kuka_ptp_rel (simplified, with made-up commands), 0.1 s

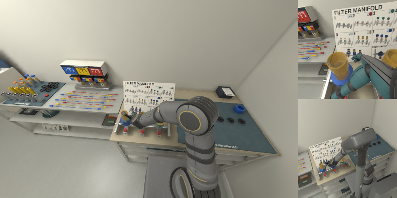R joints -14 26 37 124 61 -19 13, 377 366 940, -4 73 -68, 91 -26 -32, 81, tips 12 -9 103, 18 108 90, 3 109 91. Torso joints 578. Base. Camera 19 168 1550, 68 8 -73, 11 -99 0

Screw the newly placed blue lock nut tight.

PTP_REL {A1 -3.05, A2 1.72, A3 -0.63, A4 -0.95, A5 2.18, A6 -5.89, A7 -0.46}
SET_index({index_x 0.0, index_y -2.9, index_z 2.1})
SET_middle({middle_x 0.0, middle_y -3.4, middle_z 2.1})
